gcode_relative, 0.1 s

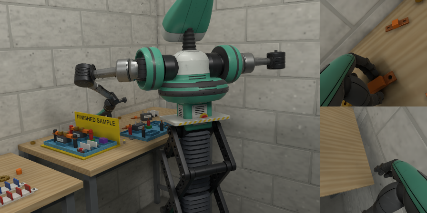R 417 -372 192, 0 0 -100, 98 -18 0, 96, tips 15 -12 123, 21 106 124, 4 106 125, -13 107 122, -28 104 102. L 517 318 15, 0 0 -100, -91 -41 0, 36, tips 15 -21 124, 24 -72 125, 6 -73 125, -10 -40 66, -21 -39 59. Base. Camera -1257 651 502, 91 -36 -20, -37 -93 -3

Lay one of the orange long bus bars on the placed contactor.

T2 G91 G1 X0.0 Y0.0 Z0.0 A0.0 B0.0 C0.0 S30.4
T2 M100 (thumb) 0.0 -3.9 0.0
T2 M100 (index) 0.0 3.9 0.0
T2 M100 (middle) 0.0 5.1 0.4
